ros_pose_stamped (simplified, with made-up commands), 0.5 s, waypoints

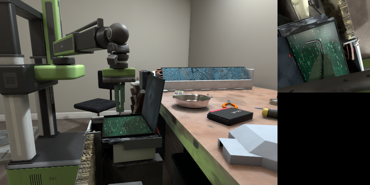R 433 -604 709, 0 0 -100, -100 0 0, 5. Camera 445 -1186 873, 10 98 -18, 100 -10 -1
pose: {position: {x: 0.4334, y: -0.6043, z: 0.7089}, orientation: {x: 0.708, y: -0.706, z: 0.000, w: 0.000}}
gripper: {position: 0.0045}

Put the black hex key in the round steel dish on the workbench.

pose: {position: {x: 0.4341, y: -0.6038, z: 0.7578}, orientation: {x: 0.708, y: -0.706, z: 0.000, w: 0.000}}
gripper: {position: 0.0004}
